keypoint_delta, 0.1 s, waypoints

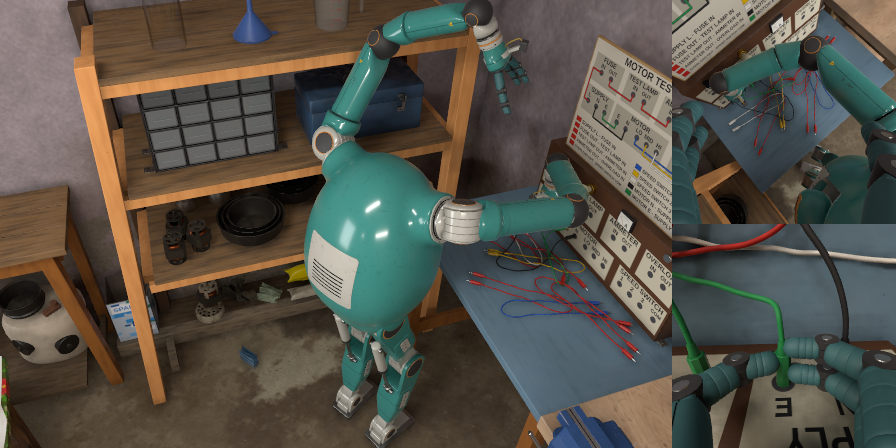R 727 1295 1512, 14 99 4, -32 0 95, 4, tips 0 -12 130, 12 8 131, -12 10 131. L 459 737 1354, 51 85 -14, -44 11 -89, 126, tips 0 75 145, 12 -74 147, -12 -74 147. Base. Camera 1350, 0 66 75, 100 0 0

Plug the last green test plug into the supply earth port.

R503499499501500506504500498t500516489i500487492m500487492 L504500503500501499500501499 B500500500
